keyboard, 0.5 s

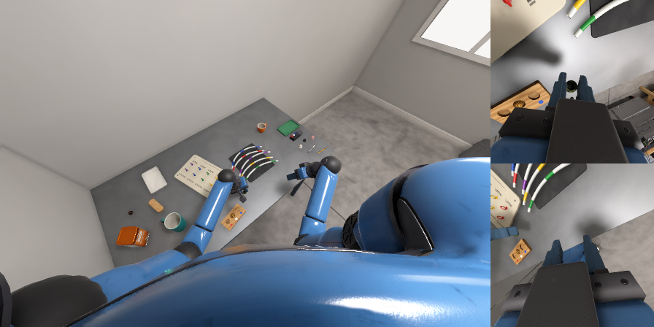R 243 740 390, -40 88 24, 89 31 33, 38. L -9 826 353, 31 94 15, 90 -34 27, 21. Base. Camera 907, 0 84 54, 100 0 0

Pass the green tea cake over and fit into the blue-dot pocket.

R> a56 f6 s13 i10 q3 j16 L> a3 r16 s2 k5 q1 l19 x6
